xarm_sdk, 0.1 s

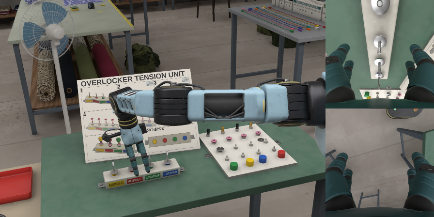R 361 -307 279, 0 0 -100, 0 100 0, 112, tips 19 -66 131, 19 66 131, -19 66 131, -19 -66 131. L 303 640 71, 3 -12 -99, 96 29 -1, 109, tips 19 62 132, 19 -62 131, -19 -63 131, -19 62 131. Base. Camera -801 492 770, 90 5 -42, 3 -100 -5
right.set_servo_cartesian([360.6, -306.8, 279.2, 180.0, -0.1, 180.0])
right.set_gripper_position(850)
right.move_thumb(18.6, -65.9, 131.2)
right.move_index(18.6, 65.7, 131.2)
right.move_middle(-18.6, 65.7, 131.2)
right.move_ring(-18.6, -65.7, 131.2)
left.set_servo_cartesian([302.7, 640.3, 71.1, -179.6, 7.3, 106.6])
left.set_gripper_position(826)
left.move_thumb(18.6, 62.3, 131.7)
left.move_index(18.6, -62.4, 131.3)
left.move_middle(-18.6, -62.8, 131.4)
left.move_ring(-18.6, 62.4, 131.4)
base.move(0.0, 0.0, 0.0)

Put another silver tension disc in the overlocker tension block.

right.set_servo_cartesian([360.6, -306.7, 279.2, 179.9, -0.1, 180.0])
left.set_servo_cartesian([304.0, 637.4, 96.2, -179.6, 7.3, 106.6])
left.set_gripper_position(674)
left.move_thumb(18.6, 51.6, 131.6)
left.move_index(18.6, -50.8, 131.2)
left.move_middle(-18.6, -51.1, 131.4)
left.move_ring(-18.6, 50.8, 131.3)
base.move(-0.1, 0.1, 0.0)
